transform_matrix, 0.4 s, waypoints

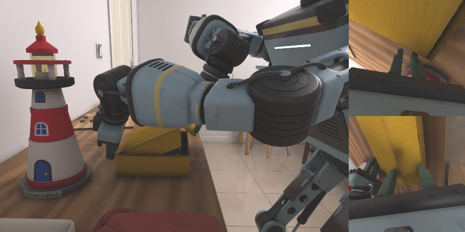R 470 86 126, 45 -6 -89, -88 11 -45, 48. L 667 72 48, 17 -44 -88, 12 90 -43, 18. Base. Camera 562 649 287, -10 -96 -25, -99 10 1
right matrix: -0.125 -0.885 0.449 0.470 -0.992 0.110 -0.059 0.086 0.003 -0.453 -0.892 0.126; gripper: 0.048
left matrix: -0.978 0.121 0.170 0.667 0.034 0.896 -0.442 0.072 -0.206 -0.427 -0.881 0.048; gripper: 0.018
base: 0.000 0.000 0.000

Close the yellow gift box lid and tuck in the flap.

right matrix: -0.125 -0.885 0.449 0.470 -0.992 0.109 -0.060 0.086 0.005 -0.453 -0.891 0.125
left matrix: -0.981 0.119 0.155 0.645 0.039 0.895 -0.444 0.065 -0.191 -0.429 -0.883 0.048
